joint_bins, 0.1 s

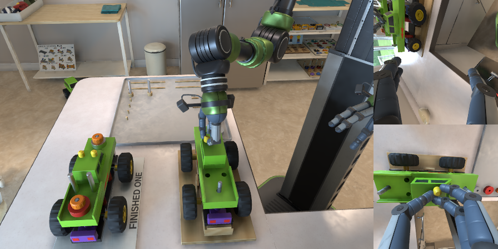R joints -12 21 92 26 -89 134, 598 -75 1110, -2 -8 -100, -46 -88 8, 0, tips 0 -10 142, 12 16 146, -12 -2 142. L joints -21 -40 145 0 -100 1, 298 141 1100, 65 -24 -72, -68 25 -69, 126, tips 0 75 145, 12 -74 147, -12 -74 147. Torso joints 830. Base. Camera 965 287 1567, -49 -61 -63, -78 63 0

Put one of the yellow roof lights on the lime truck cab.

128 128 129 128 128 129 10 128 127 128 128 130 128 128 129 128 128 128 128 128 128 128 255 128 128 128 128 128 128 128 128 128 128 128 128 128
